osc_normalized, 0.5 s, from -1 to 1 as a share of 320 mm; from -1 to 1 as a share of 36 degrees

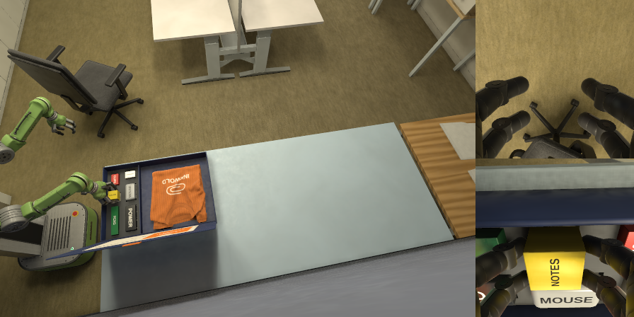R 648 13 56, 24 0 -97, -1 100 0, 45, tips 18 -30 146, 18 31 146, -18 30 146, -18 -30 146. L 370 477 65, 0 0 -100, -100 -2 0, 47, tips 18 32 147, 18 -32 147, -18 -32 146, -18 31 146. Base. Camera 1227 -516 1459, 9 41 -91, 98 -17 2

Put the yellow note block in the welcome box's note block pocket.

[-0.002, 0.001, -0.017, 0.000, 0.000, 0.000, 0.52, 0.000, 0.000, 0.000, 0.000, 0.000, 0.000, 0.000, 0.000, 0.000, 0.000, 0.000, 0.000, 0.000, 0.000, 0.000, 0.000, 0.000, 0.000, 0.26, 0.000, 0.000, 0.000, 0.000, 0.000, 0.000, 0.000, 0.000, 0.000, 0.000, 0.000, 0.000, 0.000, 0.000, 0.000]
